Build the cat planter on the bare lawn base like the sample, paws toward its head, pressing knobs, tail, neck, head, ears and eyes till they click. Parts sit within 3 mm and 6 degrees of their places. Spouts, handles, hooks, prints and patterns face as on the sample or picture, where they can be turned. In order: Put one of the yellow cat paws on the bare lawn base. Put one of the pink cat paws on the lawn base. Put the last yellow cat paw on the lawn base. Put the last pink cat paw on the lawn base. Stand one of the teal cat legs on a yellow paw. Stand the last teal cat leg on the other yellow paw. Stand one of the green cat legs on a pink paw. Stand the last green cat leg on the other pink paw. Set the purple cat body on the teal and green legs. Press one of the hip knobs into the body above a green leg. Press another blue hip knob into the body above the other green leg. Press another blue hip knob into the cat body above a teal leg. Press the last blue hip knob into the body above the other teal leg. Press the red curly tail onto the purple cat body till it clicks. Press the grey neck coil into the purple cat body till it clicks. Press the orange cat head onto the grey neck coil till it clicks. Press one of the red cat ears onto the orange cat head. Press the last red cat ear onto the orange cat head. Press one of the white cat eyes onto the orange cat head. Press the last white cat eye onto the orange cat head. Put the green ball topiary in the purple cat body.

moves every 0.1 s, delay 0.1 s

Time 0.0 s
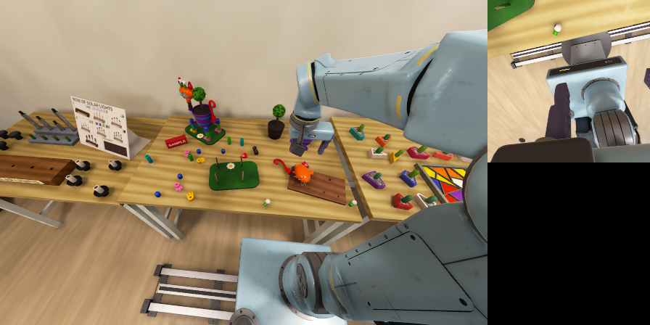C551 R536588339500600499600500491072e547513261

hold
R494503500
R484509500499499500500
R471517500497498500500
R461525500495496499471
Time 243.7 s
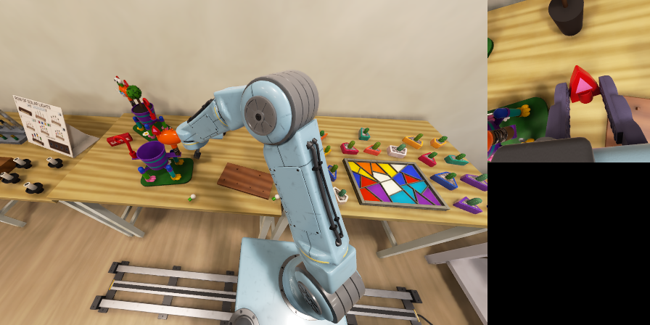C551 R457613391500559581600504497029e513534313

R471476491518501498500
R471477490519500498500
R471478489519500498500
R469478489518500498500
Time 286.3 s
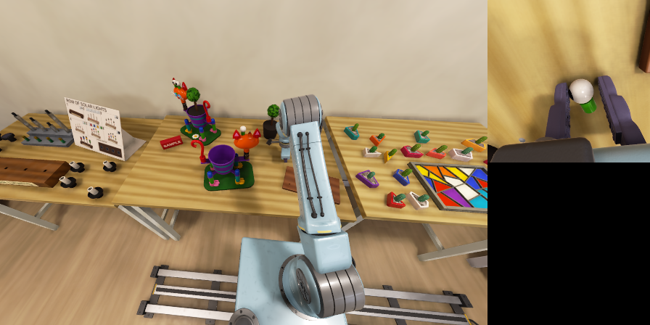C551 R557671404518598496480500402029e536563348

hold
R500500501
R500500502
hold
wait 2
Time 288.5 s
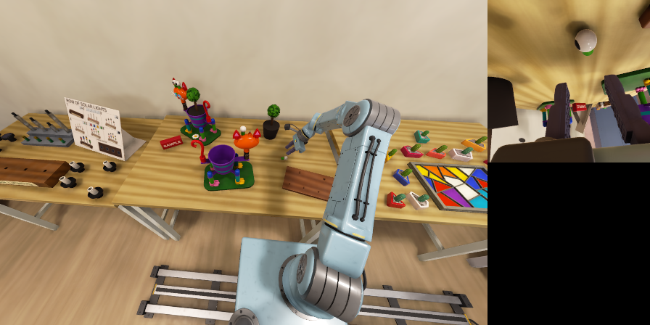C551 R555657408440580501495498400035e581564343

R500504499502497519500
R499505498501497518500
R498508497501498515500
R499510497501499510500
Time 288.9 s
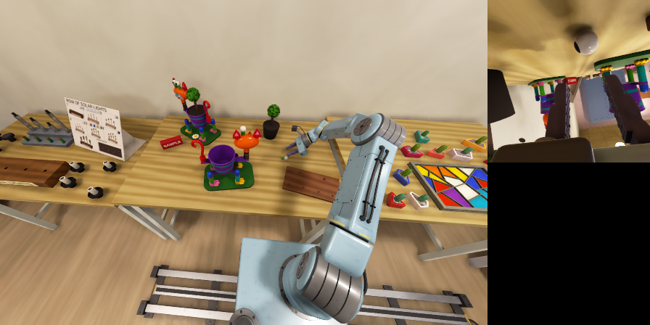C551 R555658408420561500500499400035e594575343

R499507498501499505500
R499502499
hold
hold
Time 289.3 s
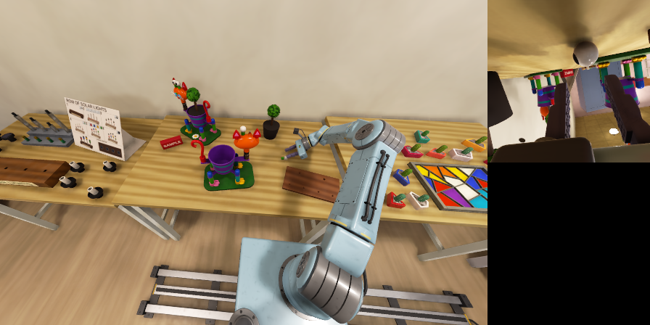C551 R555660407416555500501500400035e598581343

hold
hold
R500501500
hold
R499501500
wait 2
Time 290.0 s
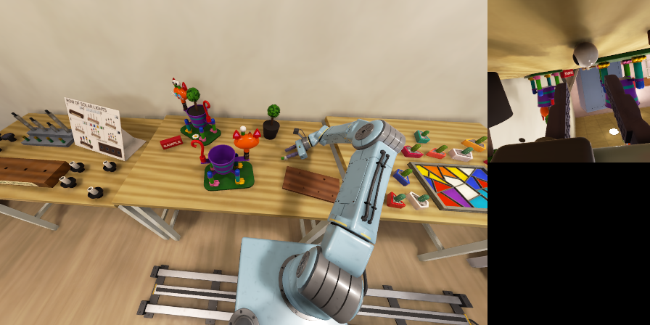C551 R555661407416555500501500400035e598581343

hold
R500507497e505506500
R500513495500499501500
R500516494
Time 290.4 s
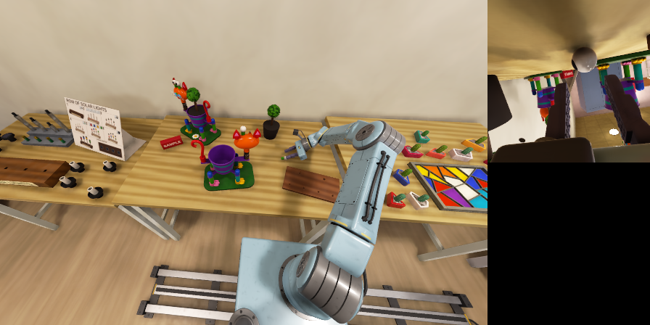C551 R555663406416555499501500400035e598582343

R499515496500499501500
R500513496
R501510497
R500505498
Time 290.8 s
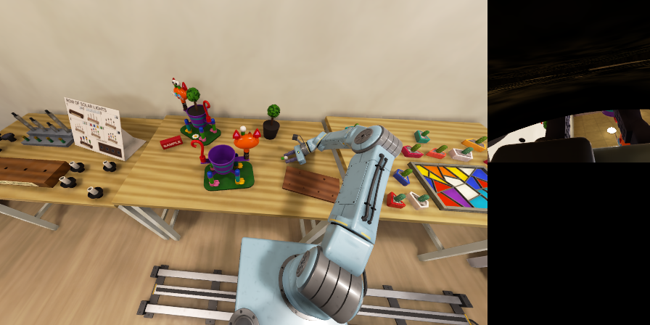C551 R555669404416554498502500400035e600586344

hold
R500503500500500500482
hold
hold
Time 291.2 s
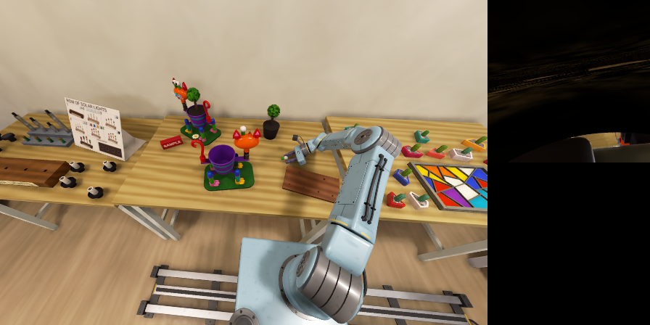C551 R555669404415553498502500400034e600587344

hold
hold
R500503501500500499491
hold
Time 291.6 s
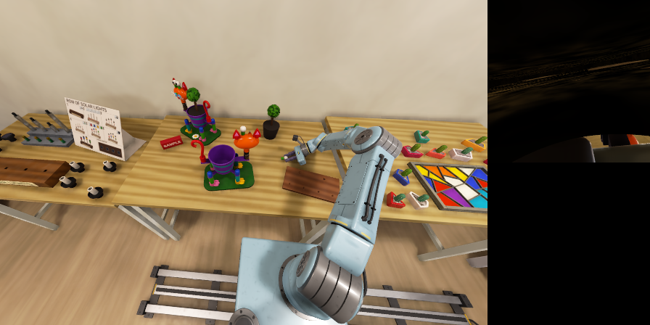C551 R555669404415553498502499400021e600587344

hold
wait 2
R499491501
R499478501
R499461500500501497500
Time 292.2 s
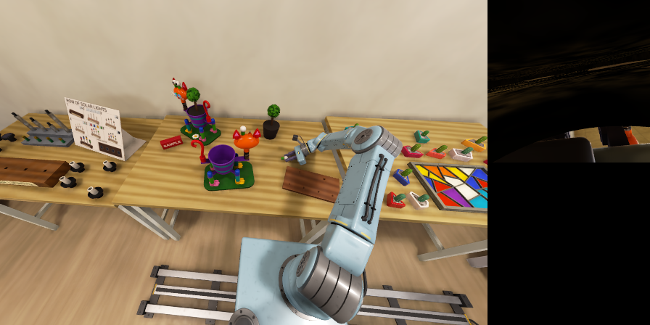C551 R555668404416553498502499400020e600586344

R499453499499502493500
R498449499498502488500
R498449499498502484500
R499451498498502482500
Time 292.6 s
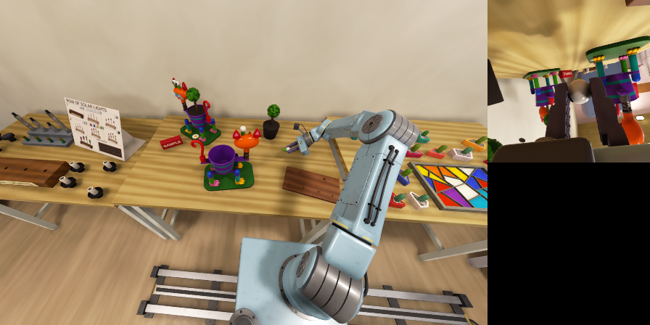C551 R554649404422562499500498400020e594567339

R498451498497503482500
R496450498497503482500
R495450497497503481500e466465481
R494451496497503482500
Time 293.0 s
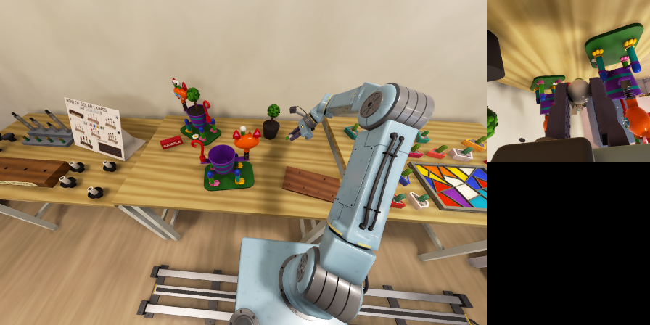C551 R553627403441581499495495400020e578547331

R493452496497503482500
R488452494497502482500
R484454492497502482500
R480458490498503482500
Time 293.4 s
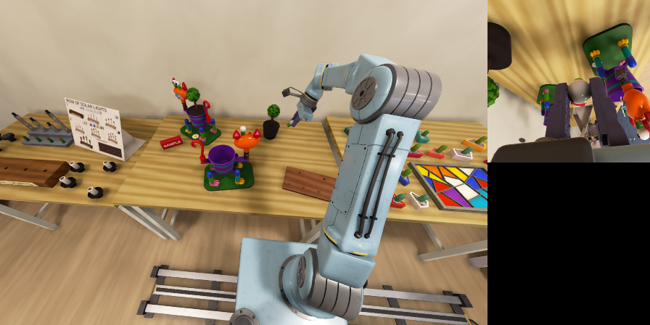C551 R550606400466594497489493401020e563535323

R474461488498503482500
R467468484497503482500
R462476483497503481500
R459485482497503482500
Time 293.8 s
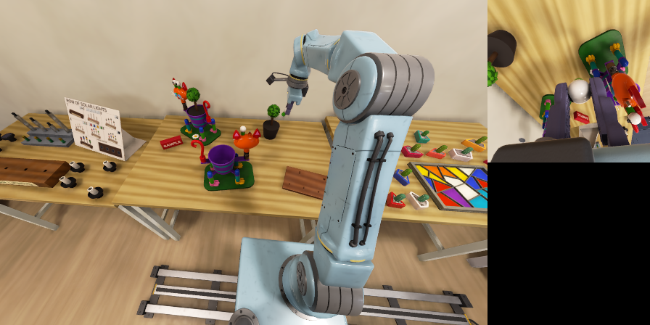C551 R536588394496600494482493402020e545528315

R458491481497503482500
R456498480497502482500
R456504480497502482500
R459511481497503484500
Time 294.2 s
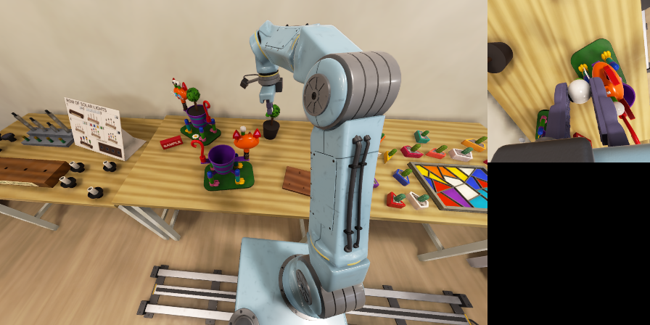C551 R520585386520598491477495403020e535528313

R465518484498502487500
R478522490498501492500
R490520496
R498513499500500500500
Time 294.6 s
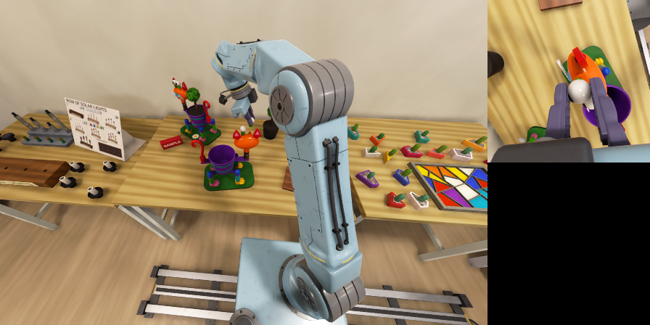C551 R506591379539591487474497404020e523531314

hold
hold
hold
hold
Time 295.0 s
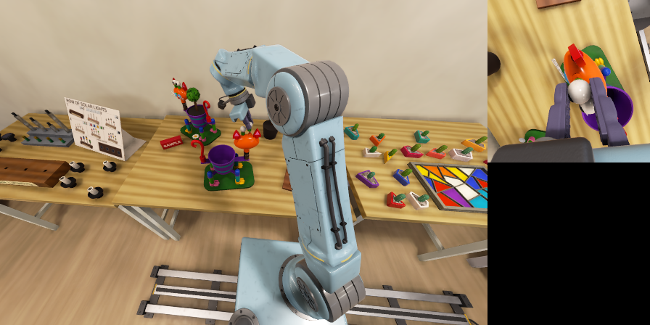C551 R505595379539591487474497404020e523532315

hold
R501502501500501500500
R501504501
R501504500499501500500
hold
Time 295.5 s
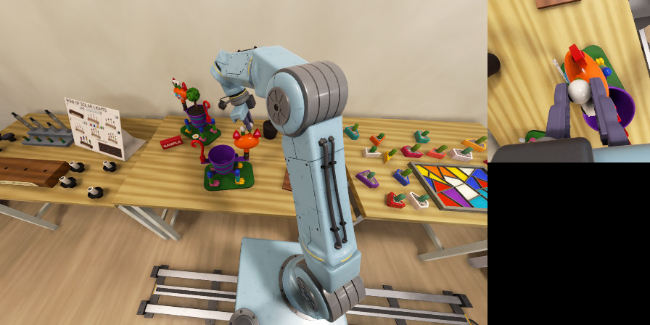C551 R505596379539591486473497404020e523532315

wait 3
R500501500
hold
R500501500
R500502500
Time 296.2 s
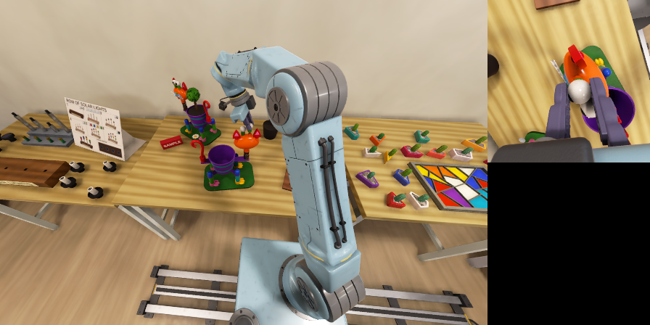C551 R505596379539591485472496404020e523532316

R501503500
R500503500
R500502500
R500502500
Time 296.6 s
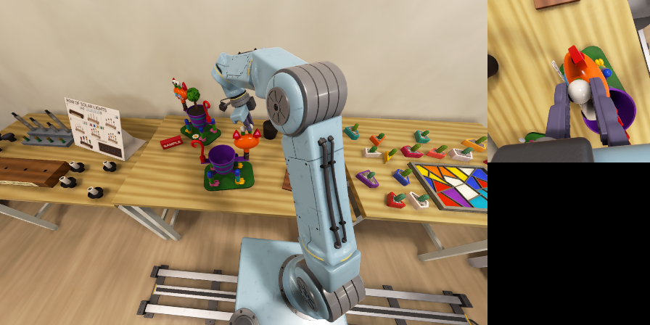C551 R505597379539591485472496404020e523532316

hold
hold
hold
R500502500
R500505500
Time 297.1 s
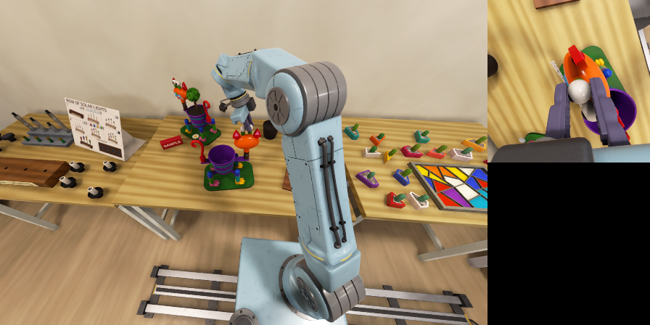C551 R506598379539591485472496404020e523532316

R500506500
R500506500
R499507500e503502503
R499508500
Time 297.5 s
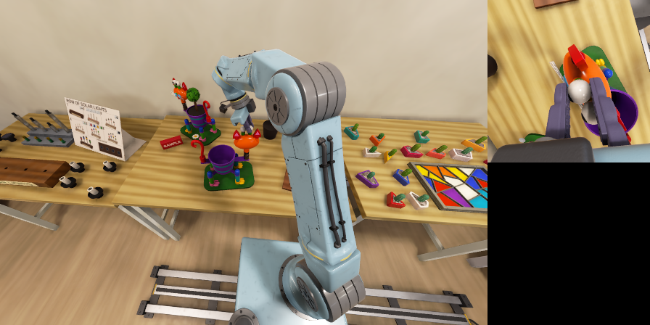C551 R506599379539591486472497404020e522533316

R499508500500500500500
hold
hold
hold
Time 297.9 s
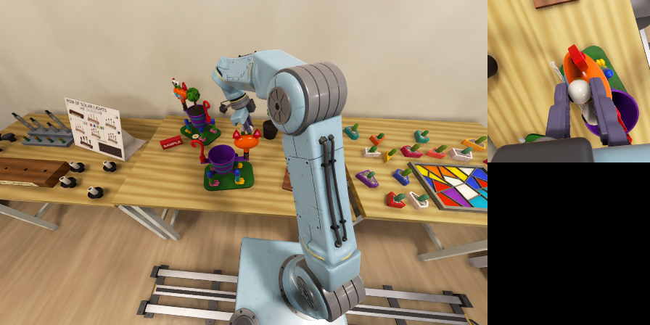C551 R505599379539591486472497404020e523533317

R500504500
R502501499
R502500499
hold
R500500501
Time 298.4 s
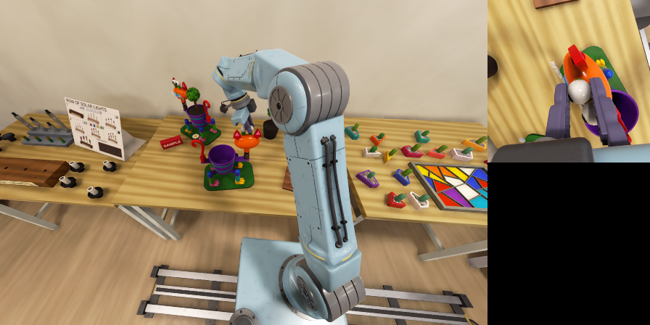C551 R506599379538591486472497404020e524532316

R499500501500500500510
R500500501500500500508
R500500501
hold
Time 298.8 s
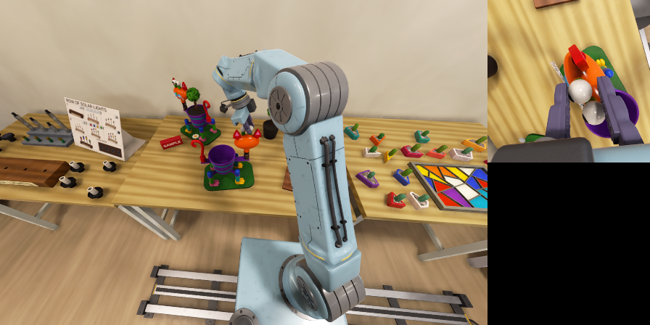C551 R506599379538591485472497404028e524533317

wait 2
R500500501
R501500502
R501500502
hold
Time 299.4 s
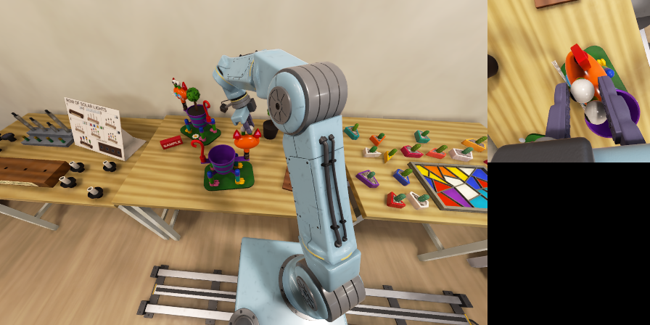C551 R506599380538591486472497404028e524533317

hold
R497489501
R495479504500500501500
R503482514502501505500
